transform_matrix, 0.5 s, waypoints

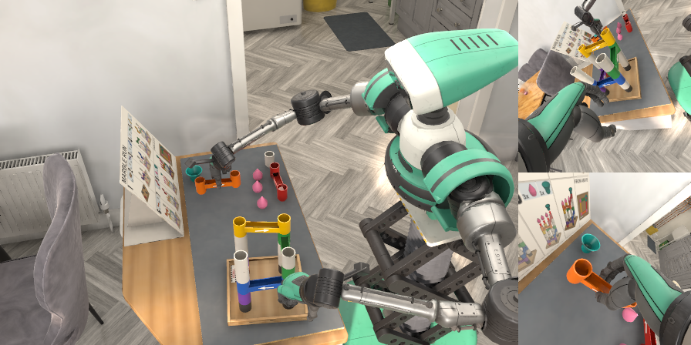R 583 -361 796, 0 0 -100, 4 -100 0, 20, tips 15 28 124, 24 63 126, 6 63 125, -9 40 58, -21 40 53. L 455 283 935, 1 0 -100, -34 94 0, 46, tips 15 -16 124, 24 -77 125, 7 -77 125, -10 -40 66, -22 -39 60. Base. Camera 647 967 1942, -12 -76 -64, -98 19 -4
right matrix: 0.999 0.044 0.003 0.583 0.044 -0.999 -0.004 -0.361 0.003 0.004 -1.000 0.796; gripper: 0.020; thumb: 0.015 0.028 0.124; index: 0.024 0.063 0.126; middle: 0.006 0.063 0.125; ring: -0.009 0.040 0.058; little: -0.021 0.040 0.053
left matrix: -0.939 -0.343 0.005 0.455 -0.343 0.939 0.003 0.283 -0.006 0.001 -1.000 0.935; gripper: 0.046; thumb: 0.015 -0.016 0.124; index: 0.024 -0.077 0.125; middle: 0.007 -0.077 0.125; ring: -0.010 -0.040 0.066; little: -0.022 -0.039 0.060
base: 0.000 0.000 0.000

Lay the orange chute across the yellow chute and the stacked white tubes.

right matrix: 0.923 0.384 -0.002 0.579 0.384 -0.923 0.000 -0.265 -0.002 0.000 -1.000 0.879; gripper: 0.005; thumb: 0.017 0.053 0.116; index: 0.022 0.050 0.121; middle: 0.005 0.051 0.120; ring: -0.010 0.041 0.057; little: -0.021 0.041 0.052
left matrix: -0.940 -0.342 0.005 0.455 -0.342 0.940 0.005 0.284 -0.006 0.003 -1.000 0.935; gripper: 0.047; ring: -0.010 -0.040 0.065; little: -0.021 -0.039 0.060
